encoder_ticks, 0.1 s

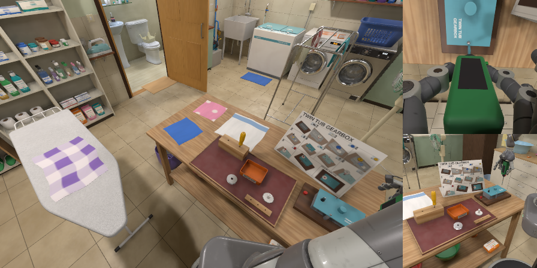R joints 64 31 7 95 -21 62 -41, 359 -499 1035, 1 -2 -100, 85 -53 2, 35, tips 0 -30 175, 30 94 176, 0 28 178, -30 94 176. Torso joints 809. Base. Camera 20 169 1680, 69 11 -72, 16 -99 0
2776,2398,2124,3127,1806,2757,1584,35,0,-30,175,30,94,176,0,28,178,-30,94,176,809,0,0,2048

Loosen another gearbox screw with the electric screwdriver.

2775,2405,2122,3133,1810,2741,1590,20,0,-9,168,30,95,176,0,-5,164,-30,94,176,809,0,0,2048
